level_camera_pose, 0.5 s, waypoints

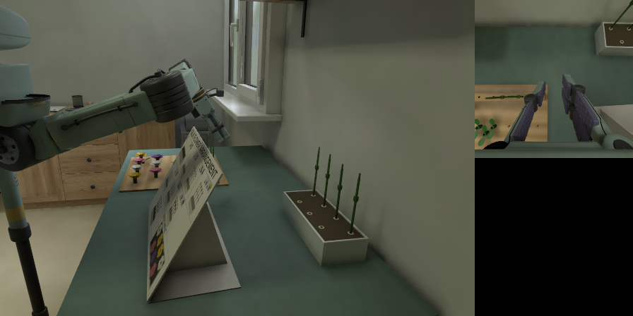R -52 255 1057, 51 85 10, 20 -1 -98, 30. Base. Camera 465, 1 31 95, 100 -2 0
R487564514551585510520499402030 B500500500

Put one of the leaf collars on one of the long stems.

R460579552549586510520500402030
